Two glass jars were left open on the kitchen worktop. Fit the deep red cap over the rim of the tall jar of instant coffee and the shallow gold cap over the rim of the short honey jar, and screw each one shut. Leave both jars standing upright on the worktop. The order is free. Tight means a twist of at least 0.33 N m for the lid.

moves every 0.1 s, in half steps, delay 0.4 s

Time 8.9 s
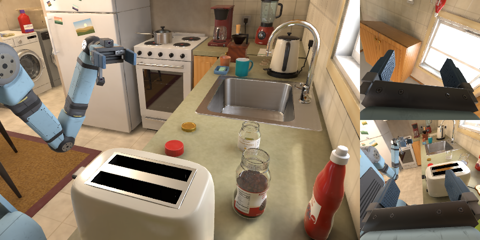C529 R428531297534507594594503466094e359600209 L453548445565507424575510565094e377633469

hold
L508508503500498510500
L519522508498494523500
L534542517496488544500
L553564525495478565500
L561574531496468575500
L562576534496460575500
L562576534496452571500e513452561
L563576535497444567500e525454552
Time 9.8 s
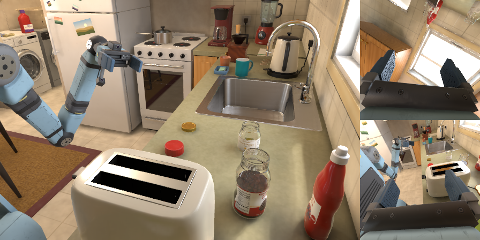C529 R427531297534507594594503466094e359601209 L460557449567527430561535571094e374628478

L563574535499438560500e532454545
L562574537501432554500e539456538
L561572538504428547500e547462531
L561572538505424541500e553466523
L559570537507422532500e555472512
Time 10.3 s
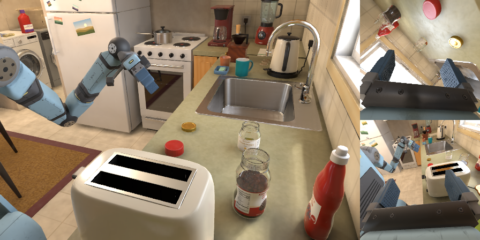C529 R428531297534507594594503466094e359601209 L476577457562565456497558581094e376617492

L556564535510424524500e557480503
L544548528510438517500e549476508
L531532519507458507500e531466519
L515516510506478502500e513470519
L505504503e506486509
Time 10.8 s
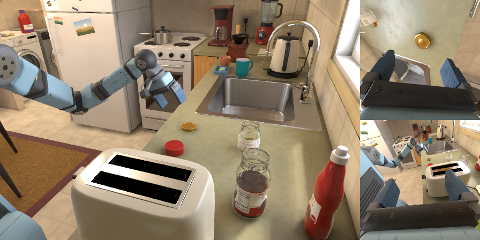C529 R428531297534507594594503466094e359600209 L493597467548588498426541554094e389607499

Le502496501
hold
hold
L503506500497500505500
L507512497495500511493e517484507
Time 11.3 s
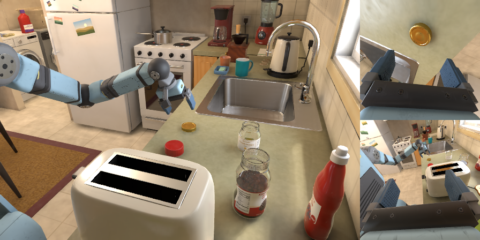C529 R428531297534507594594503466094e359601209 L499603471540590515412534533094e396601503

L511518495493500520500e526472511
L513524495490500525495e535466510
L516528494489500526500e538458512
L516528494490500527496e540454513
L515530496490500527500e539466503
L515536496490500527500e538480495
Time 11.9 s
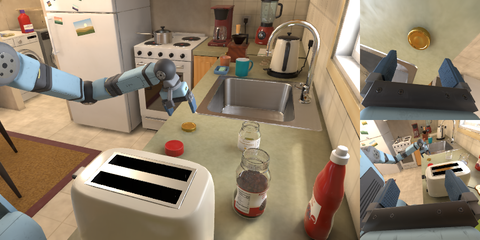C529 R428531297534507594594503466094e359601209 L500606470530595511409525532083e400598504

L512540496491500523500e529492491
L508540499494500513500
L504532498497500505500
L501522498
L498512499
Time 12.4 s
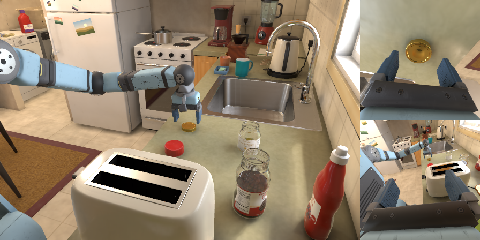C529 R428531297534507594594503466094e359600209 L505616469504600502405503530079e411588505

hold
hold
L500500500500500500460
L500500500500500500460
L500500500500500500460
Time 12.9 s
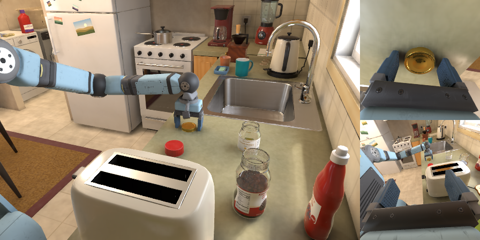C529 R428531297534507594594503466094e359600209 L505622469500600499405500530079e412590503

L500500500500500500460
L500500500500500500490
L500500500500500500490
L500500500500500500490
hold
hold
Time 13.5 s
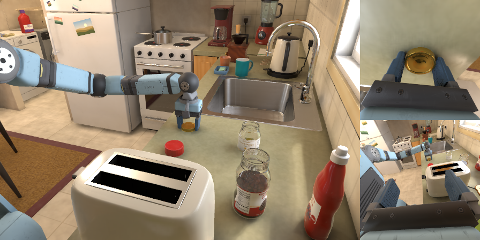C529 R428531297534507594594503466094e359600209 L505622469500600499405500530058e412590503

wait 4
L503480500500492500500
L509456494500480500500e518476506
L532440476500468500500e545452502
L553432459500458500500e569466478
L570430449500452500500
L578436442500452500500e590504432
L581440437500452500500e593474438
L584444437500452500500e587450447
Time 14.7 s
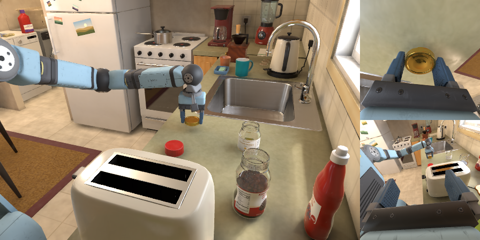C529 R427531297534507594594503466094e359600209 L510612465500600500401500512058e417584504

L586454438501452498500e583446441
L588464435501452498500e580464422
L588478435501452498500
L583492439501456498500
L562502454501468498500
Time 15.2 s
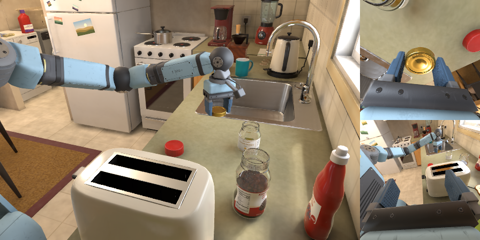C529 R428531297534507594594503466094e359601209 L533595448499600500406499466058e442578488

L538504471500480497500
L518504486
L507504497500498500500
L502504501
hold
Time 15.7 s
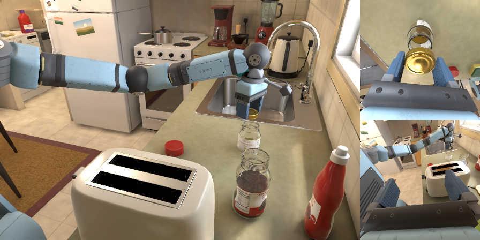C529 R428531297534507594594503466094e359600209 L553590433499600500426500433058e461571465

hold
hold
hold
hold
hold
L499506502
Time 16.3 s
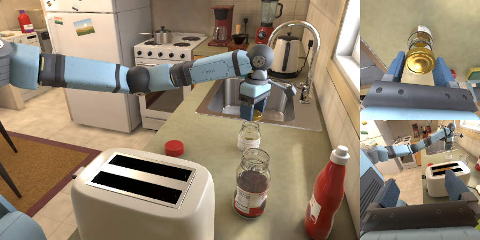C529 R428531297534507594594503466094e359600209 L555591432500600500427500431058e463571462

L497514500
L498518499
L500520500
L500520500
L498518499
L500516500
L500514500
L500512500
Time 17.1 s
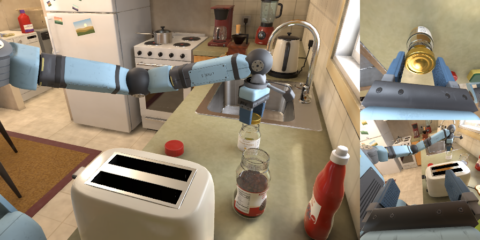C529 R428531297534507594594503466094e359600209 L554595432500600500427500431058e462572462

L500510500
L500506500
hold
L500500500
hold
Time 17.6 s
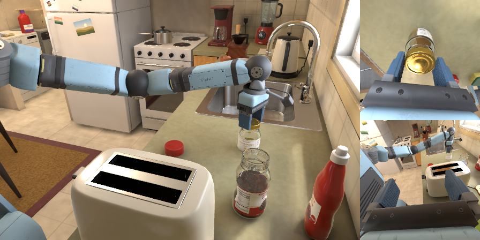C529 R428531297534507594594503466094e359600209 L554599432500600500427500431058e461574462

hold
hold
L501500498
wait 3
L501506498498502499500
L501510498498506499500
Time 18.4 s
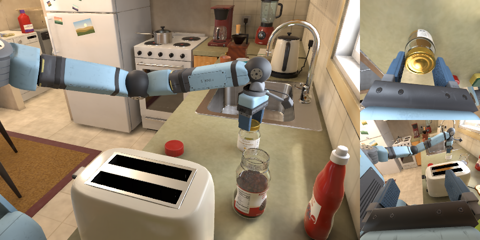C529 R428531297534507594594503466094e359600209 L554600432500600500427500431058e461574462

L501514498500516500500
L501516498500530500500
L500518500500554500500
L502518501502570501500
L502520501502560501500
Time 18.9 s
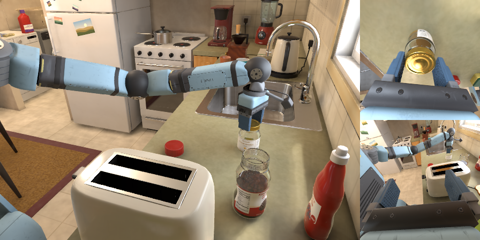C529 R427531297534507594594502466094e359600209 L554600432500600500426500433058e461574462

L500520503500540500500
L500522503502532501500
L500522503502532501500
L502522501502532501500
L500522503502530501500
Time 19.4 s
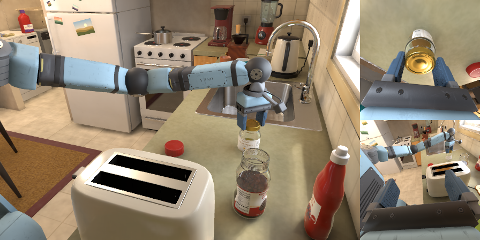C529 R427531297534507594594502466094e359600209 L555600432501600500404501473058e461572463

L500522503502534501500
L500522503502558501500
L502522501502582501500
L502522501502590501500
L502522501502592501500
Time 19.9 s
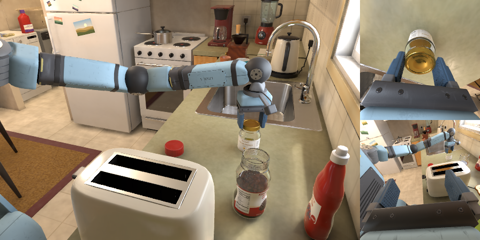C529 R427531297534507594594502466094e359600209 L555600432501600500400501503058e461571464

L500522503500582503500
L500522503500556503500
L499522502500538500500
L499522502500532500500
L500522503500532503500
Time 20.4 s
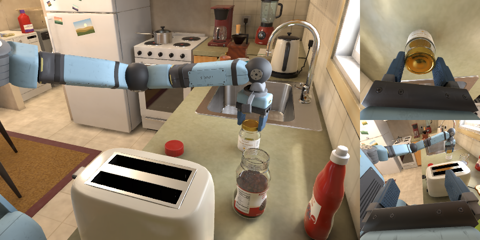C529 R427531297534507594594502466094e359600209 L555600431501600500427500569058e462569465

L500522503500532503500
L499520502502530501500
L499522502502530501500
L500522503500532503500
L500522503500532503500
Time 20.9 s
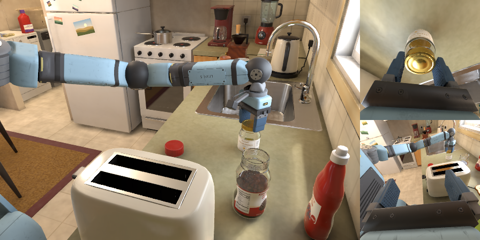C529 R427531297534507594594502466094e359600209 L555600431501600500461501592058e462567466

L499522502502530501500
L498522503500530500500
L500524503502532501500
L500524503500532503500
L499524502500542503500
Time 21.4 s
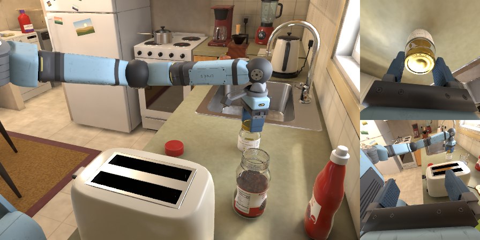C529 R427531297534507594594502466094e359600209 L555600431500600500489500599058e462566466

L498524503502568501500
L498522503502580501500
L499522504500564503500
L500524503500542503500
L499524504502532501500
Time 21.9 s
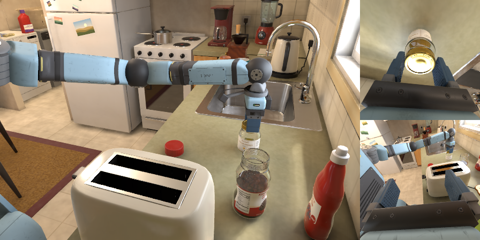C529 R427531297534507594594502466094e359600209 L555600431501600500521500598058e462565467

L499522504502530501500
L499522504502530501500
L499524504502532501500
L499524504502538501500
L499524504502560501500
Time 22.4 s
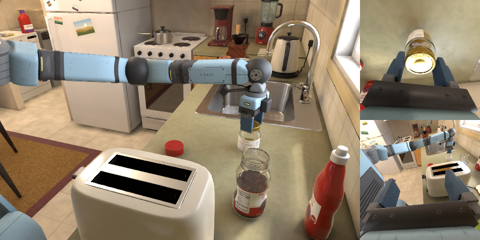C529 R427531297534507594594502466094e359600209 L555600431501600500568500573058e462564467

L499524504502582501500
L499524504502586501500
L499524504502580501500
L499524504502552501500
L499524504502520501500
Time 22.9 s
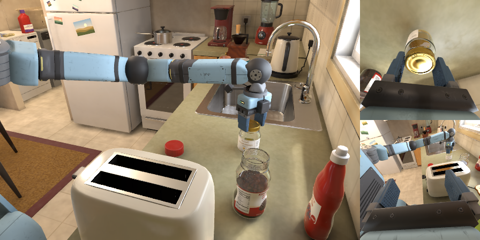C529 R427531297534507594594502466094e359600209 L555600431501600499591499542058e462563468

hold
hold
L499526504502502501500
L499532504502506501500
L501536506502514501500
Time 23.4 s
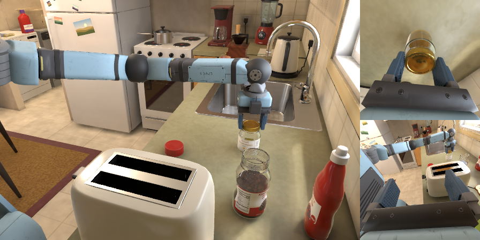C529 R427531297534507594594502466094e359600209 L555600431501600499599499487058e462562468

L501540506502522501500
L499544504500530503500
L499546504502536504500
L499546504502538504500
L499546504502540504500
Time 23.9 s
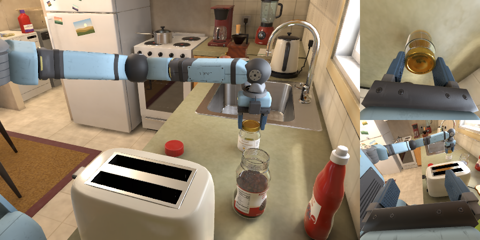C529 R427531296534507594594502466094e359600209 L555601431501600499598499479059e462562469

L499546504502540504500
L499546504501540506500
L499546504501540506500
L501546506502540504500
L501540506500542503500
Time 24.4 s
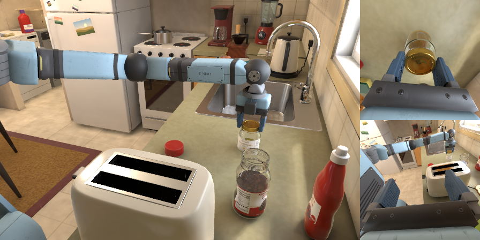C529 R426531296534507594594502466094e359600209 L555601431502600500587498450059e462561469

L501542506500542503500
L503544507500536503500
L504546505500524503500
L504546505500516503500
L504548505500512503500
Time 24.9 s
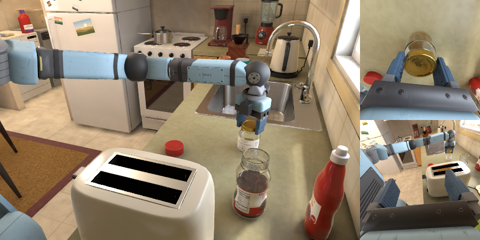C529 R426530296534507594594502466094e359600209 L554602431501600500563499422059e462561469

L502548504500512503500
L502548504502512504500
L502548504502510504500
hold
hold
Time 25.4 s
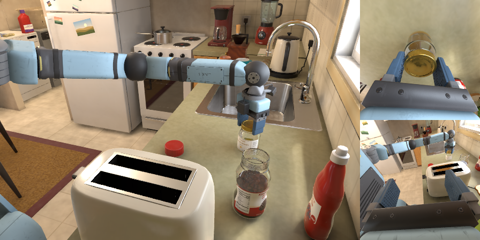C529 R426530296534507594594502466094e359600209 L554602431502600499547499412059e462561469

L502536504
L502524504502504504531
L501516506
L501508506502502504500
hold
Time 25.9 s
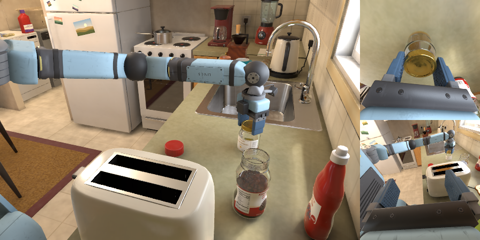C529 R426530296534507594594502466094e359600209 L554602431502600499542498409059e461561470

L500508503
hold
L499504502
hold
hold
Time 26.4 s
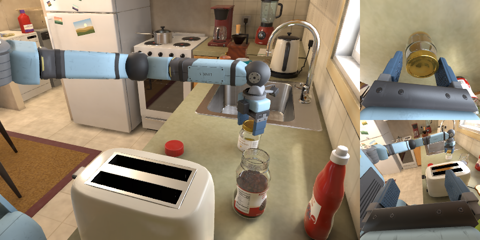C529 R427531297534507594594503466094e359600209 L554603431501600499541499409077e461560470

hold
hold
hold
hold
L500480500500484500500
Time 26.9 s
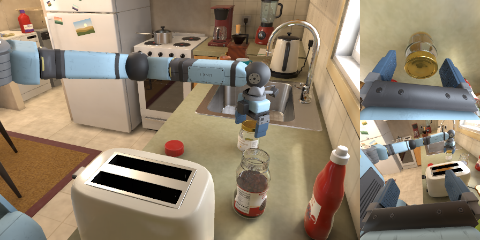C529 R427531297534507594594503466094e359600209 L554603431500600500541500409090e461560470

L497458500500466500504
L481444499501444496500
L461446497499426492500
L433470497496418488500
L412500496496416482500
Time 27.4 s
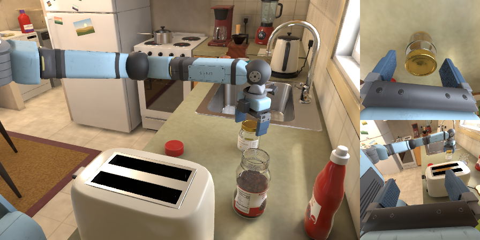C529 R428531297534507594594503466094e359600209 L554600431500600500549500413090e462560470

L397516496492418480500
L391524494488418479500
L389526494485418480500
L387526493484418481500
L387526493479420481500
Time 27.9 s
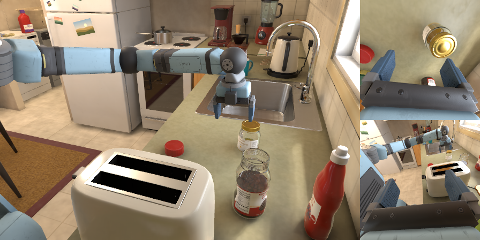C529 R428531297534507594594503466094e359600209 L538592430513599501594489468094e452559484

L389528494477420481500
L393526495474424484500
L401524494476432485500
L426518497481450489500
L455512498487470494500
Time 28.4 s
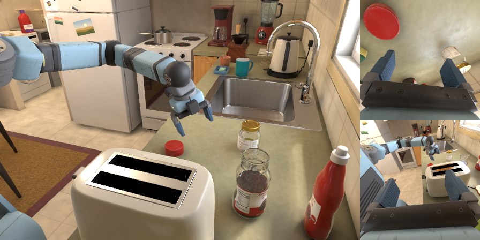C529 R428531297534507594594503466094e359600209 L507599429531595503584471546094e432556505

L478508499494486498500
hold
L500500500
hold
L502502501499500502500
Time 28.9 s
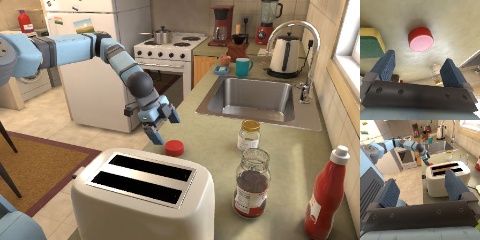C529 R427531297534507594594503466094e359600209 L487603428540592504549475584094e420550513

L506510502499500509500
L509518504499500519495
L514526505498500528500
L517532507496500534492
L517538507497500535500
L515542506498500533500
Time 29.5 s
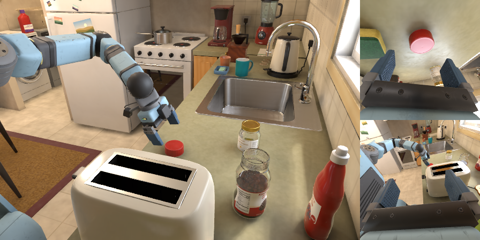C529 R427531297534507594594503466094e359600209 L487604428537593503549477584094e420550513

L510544503499500526500
L508544503498500516500
L503534502
L500520500499500502500
L500508500
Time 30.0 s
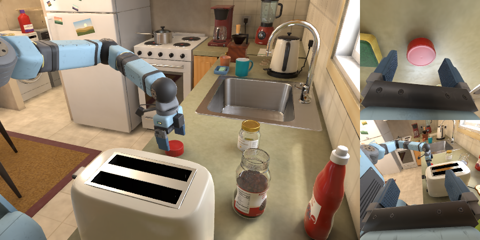C529 R428531297534507594594503466094e359600209 L491614430507600501553495585086e426557508

hold
hold
L499500502500500500460
L499502502500500500460
L500502500500500500460
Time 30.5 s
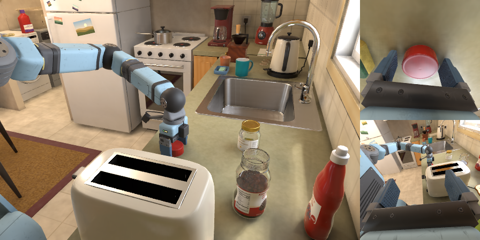C529 R428531297534507594594503466094e359600209 L492621430500600500554501584086e428560506

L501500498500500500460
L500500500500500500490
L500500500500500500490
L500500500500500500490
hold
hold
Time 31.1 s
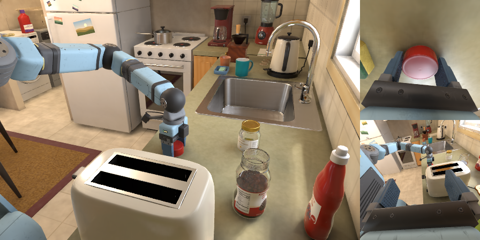C529 R428531297534507594594503466094e359600209 L492622430500600500554501584065e428560506

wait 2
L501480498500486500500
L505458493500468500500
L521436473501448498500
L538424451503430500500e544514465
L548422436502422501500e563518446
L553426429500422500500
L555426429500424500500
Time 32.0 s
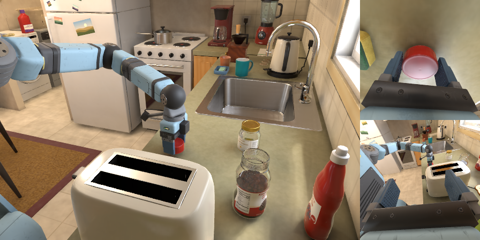C529 R428531297534507594594503466094e359600209 L493617430500600499543501590065e428560506

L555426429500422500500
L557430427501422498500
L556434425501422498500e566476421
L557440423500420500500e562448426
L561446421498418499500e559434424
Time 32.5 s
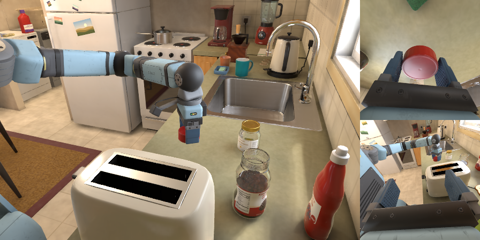C529 R428531297534507594594503466094e359600209 L505596413500600500473500596066e445565491

L564458418500418497500e552452417
L566468417501420498500
L566484417501424498500
L561494421500430497500
L544502441500450497500
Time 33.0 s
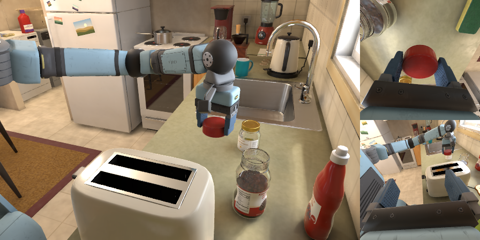C529 R428531297534507594594503466094e359600209 L522578392499600500413499550065e463556469

L527504465498470499500
L512506486498484499500
L504504498
hold
L500500500
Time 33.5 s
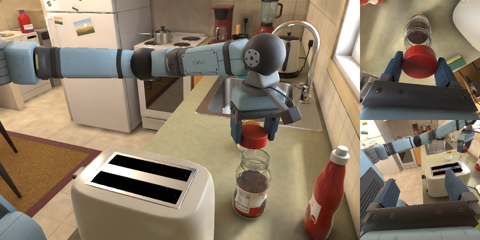C529 R428531297534507594594503466094e360601209 L538573370500600501401500486065e473551443

L500502500
L498508499
L500514497
L501518496
L501522496502500501500
L500524497
